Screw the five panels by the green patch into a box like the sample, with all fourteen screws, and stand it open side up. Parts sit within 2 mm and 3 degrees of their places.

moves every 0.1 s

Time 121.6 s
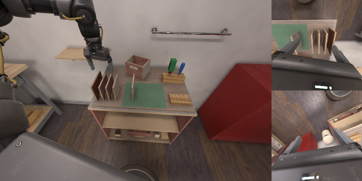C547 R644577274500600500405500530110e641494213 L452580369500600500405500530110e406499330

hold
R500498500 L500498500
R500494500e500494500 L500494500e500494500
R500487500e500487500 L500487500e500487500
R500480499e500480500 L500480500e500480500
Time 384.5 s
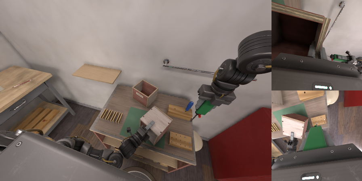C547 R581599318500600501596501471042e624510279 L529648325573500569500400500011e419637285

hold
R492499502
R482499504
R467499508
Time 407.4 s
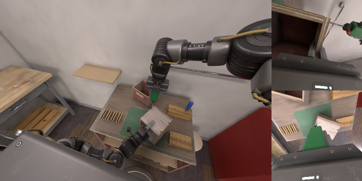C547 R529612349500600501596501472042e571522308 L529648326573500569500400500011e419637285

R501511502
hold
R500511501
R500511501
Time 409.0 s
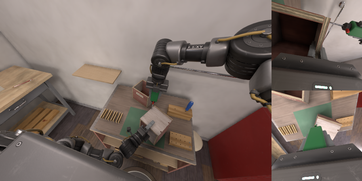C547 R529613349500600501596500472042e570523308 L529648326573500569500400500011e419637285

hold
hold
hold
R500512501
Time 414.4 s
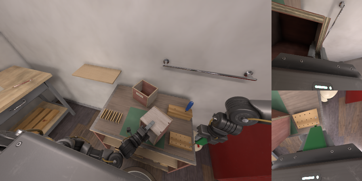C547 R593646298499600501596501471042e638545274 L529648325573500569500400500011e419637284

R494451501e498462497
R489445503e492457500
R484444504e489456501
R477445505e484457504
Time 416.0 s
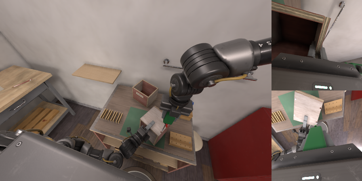C547 R538603308500600501596500471042e594508296 L529648325573500569500400500011e419637284

R499500500e498500501
Re501500500
hold
hold
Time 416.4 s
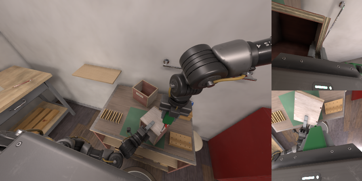C547 R538603308500600501596501471042e593508297 L529648325573500569500400500011e419637284

hold
R500501500
R500503500
R500507500
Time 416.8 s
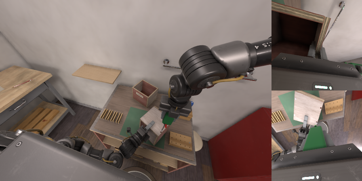C547 R538605308500600501596501471042e593509297 L529648325573500569500400500011e419637284

R500509500
R500511500
R500510500
R500508500
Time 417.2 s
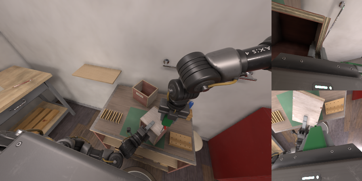C547 R538609308500600501596501471042e593512299 L529648325573500569500400500011e419637284

R500505501
R500503501
R500502500
hold
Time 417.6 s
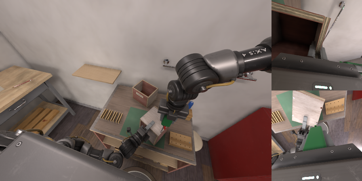C547 R538610308500600501596501471042e592513300 L529648325573500569500400500011e419637285

R501502500
R501503500
hold
hold
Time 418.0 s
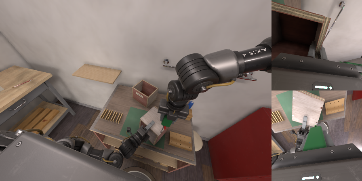C547 R538610308500600501596500471042e592513300 L529648325573500569500400500011e419637285

R501504501
hold
R501505500
hold
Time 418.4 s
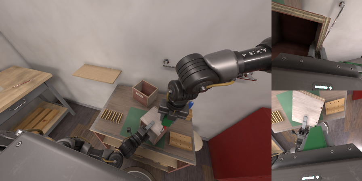C547 R538610308500600501596501472042e593513300 L529648325573500569500400500011e419637285

hold
hold
R500506501
hold
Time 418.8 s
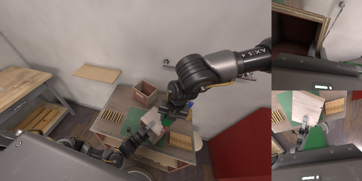C547 R538610309500600501596500472042e592513300 L529648325573500569500400500011e419637285

R501508501 L500502501
R501509501
R501509501
R501510501
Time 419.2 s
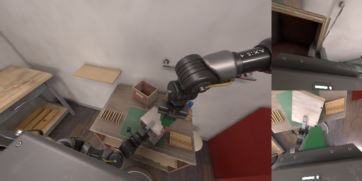C547 R538611309500600501596500472042e592514300 L529648325573500569500400500011e419637285

hold
R501510502
hold
R501510501
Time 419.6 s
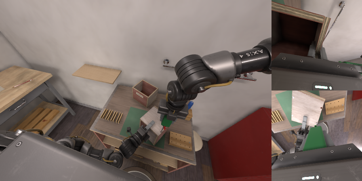C547 R538611309500600500596500472042e592514301 L529648325573500569500400500011e419637285

hold
R501510501
hold
hold
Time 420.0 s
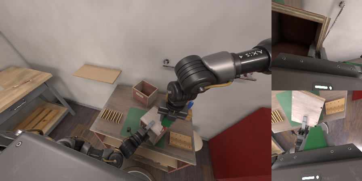C547 R538611309500600501596500472042e592514301 L529648325573500569500400500011e419637285

hold
R501510501
hold
hold
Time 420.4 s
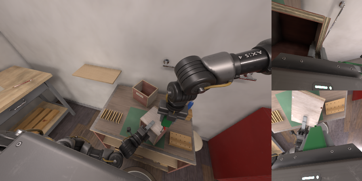C547 R538612309500600501596500472042e592515301 L529648325573500569500400500011e419637285

hold
R501510502
hold
hold
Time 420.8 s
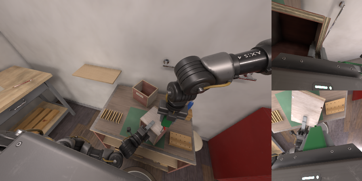C547 R538612309500600500596500472042e592515301 L529648325573500568500400500011e419637285

R501510501
hold
hold
hold
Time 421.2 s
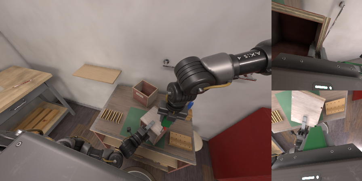C547 R538612309500600501596500472042e592515301 L529648325573500568500400500011e419637285

R501510501
hold
hold
R501510502
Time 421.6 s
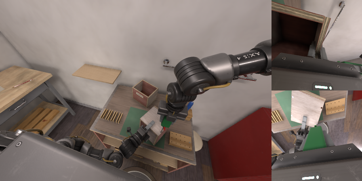C547 R538613309500600501596500472042e592515301 L529648325573500568500400500011e419637285

hold
R501510501
R501510501
hold
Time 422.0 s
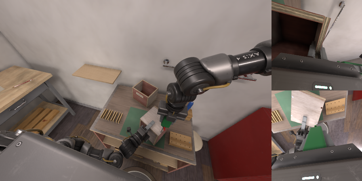C547 R538613309500600501596500472042e592516301 L529648325573500568500400500011e419637285

R501510502
R501510501
R501510501
R501510501
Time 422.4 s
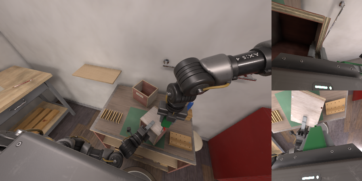C547 R538613309500600501596500472042e592516301 L529648325573500568500400500011e419637285

hold
R501511501
hold
hold
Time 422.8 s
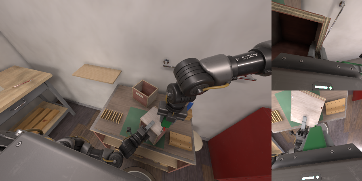C547 R538613309500600501596500473042e592516301 L529648325573500568500400500011e419637285

hold
R501511502
hold
hold
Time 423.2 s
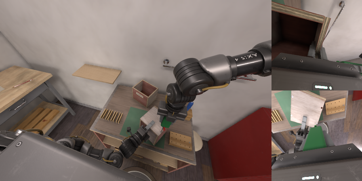C547 R538614309500600501596500473042e592516302 L529648325573500568500400500011e419637285

R501511501
hold
R501511501
hold
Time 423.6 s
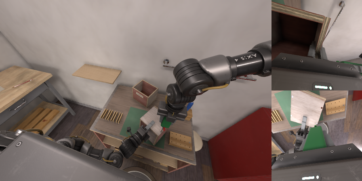C547 R538614309500600501596500473042e592516302 L529648325573500568500400500011e419637285

hold
R501511502
hold
hold
hold
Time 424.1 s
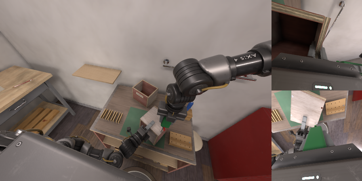C547 R538614309500600501596500474042e592517302 L529648325573500568500400500011e419637285

hold
hold
hold
hold
R501507501
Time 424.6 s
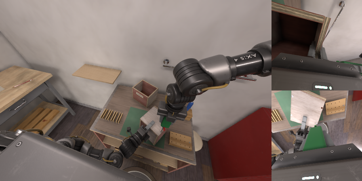C547 R538614309500600501596500474042e592517302 L529648325573500568500400500011e419637285

R502502500 L500501500
R504494500
R509485499
R524482498e520483485
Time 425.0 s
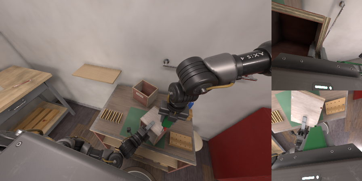C547 R539611308499600500596501471042e594515299 L529648324573500568500400500011e419637284

R538485497e533486479
R550494496e544496476
R557500497e549502473
R559508497e549509472
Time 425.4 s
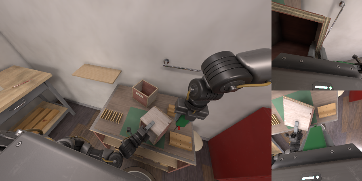C547 R558608307500600501596501471042e611512290 L529648325573500568500400500011e419637284

R557514497e546514472
R554523496e541521475
R550530497e536525478
R544539497e529532484
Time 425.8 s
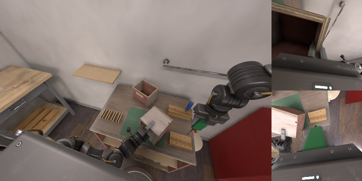C547 R580617306499600501596501471042e628520279 L529648325573500568500400500011e419636285

R537544498e522535489
R529550498e516537494
R522552499e510538498
R514548499e505536501
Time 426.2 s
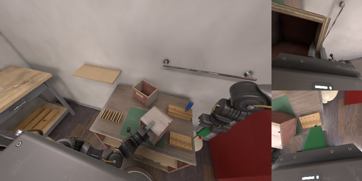C547 R593637305499600500596501471042e636535276 L529648325573500568500400500011e418636285

R509540500e505534500 Le502500502
R504526500e503527499
R501512500e504516497
Re503507497
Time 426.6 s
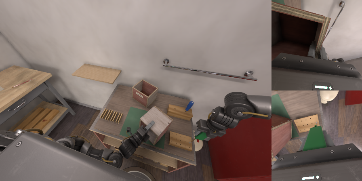C547 R595649305500600501596501471042e637545275 L529648325573500568500400500011e419636285

hold
R499500500
hold
hold
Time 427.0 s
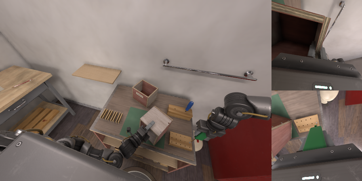C547 R595649305500600501596501471042e638546275 L529648325573500568500400500011e419636285

R500499500
hold
R500501500
R500503501
R500506501
R500507501
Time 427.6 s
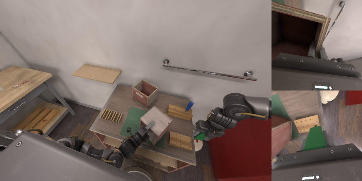C547 R595651305500600501596501471042e638547276 L529648325573500568500400500011e419636285

R500508500
R500506500
R500506500
hold
